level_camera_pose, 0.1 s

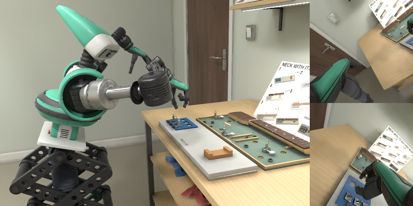R 100 335 1252, 4 100 -1, 97 -4 24, 12, tips 15 27 124, 15 66 126, 6 43 72, -10 42 64, -21 38 59. L -83 208 1537, 0 100 0, -97 0 -26, 96, tips 15 12 123, 21 -106 124, 4 -106 125, -13 -107 122, -28 -104 102. Base. Camera 432, -1 25 97, 100 5 0
R525584563504600499597496524012t500500500i500500500m500500500r500500500l500500500 L479552634500600500403500474096t500500500i500500500m500500500r500500500l500500500 B500500500

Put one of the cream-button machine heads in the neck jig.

R540584568503600500597497525013m500501502r500499500l500501501
